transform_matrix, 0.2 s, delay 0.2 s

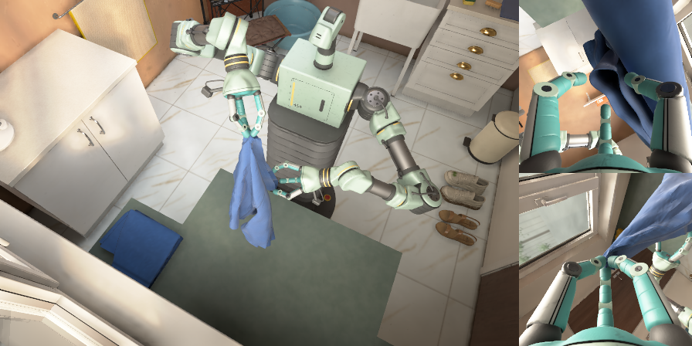R 510 -33 1530, 60 50 -62, -80 33 -50, 3, tips 0 -6 147, 7 8 148, -9 6 147. L 444 38 1218, 28 -86 -43, 95 30 0, 63, tips 0 40 147, 34 -20 147, -34 -20 147. Base. Camera 932 217 2183, -44 -23 -87, -46 89 0
right matrix: 0.044 -0.799 0.599 0.510 -0.799 0.332 0.502 -0.033 -0.600 -0.501 -0.624 1.530; gripper: 0.003; thumb: 0.000 -0.006 0.147; index: 0.007 0.008 0.148; middle: -0.009 0.006 0.147
left matrix: -0.129 0.953 0.275 0.444 0.412 0.304 -0.859 0.038 -0.902 0.003 -0.432 1.218; gripper: 0.063; thumb: 0.000 0.040 0.147; index: 0.034 -0.020 0.147; middle: -0.034 -0.020 0.147
base: 0.000 0.000 0.000

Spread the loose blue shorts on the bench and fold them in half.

right matrix: 0.046 -0.798 0.601 0.510 -0.798 0.332 0.502 -0.033 -0.601 -0.502 -0.622 1.531; gripper: 0.041; thumb: 0.000 0.022 0.125; index: -0.028 -0.016 0.113; middle: 0.027 -0.015 0.114
left matrix: -0.128 0.952 0.276 0.450 0.412 0.305 -0.859 0.013 -0.902 0.004 -0.432 1.206; gripper: 0.064; index: 0.035 -0.020 0.147
